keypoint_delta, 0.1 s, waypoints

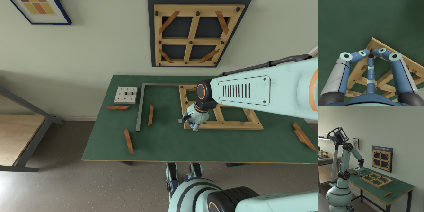R 169 505 231, 0 100 0, 1 0 100, 10, tips 0 -13 146, 12 7 145, -11 6 145. Base. Camera 560, 0 83 55, 100 0 0

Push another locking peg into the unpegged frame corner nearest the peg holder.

R501512499500500510500500490t500511494i487490492m514492492 B500500500
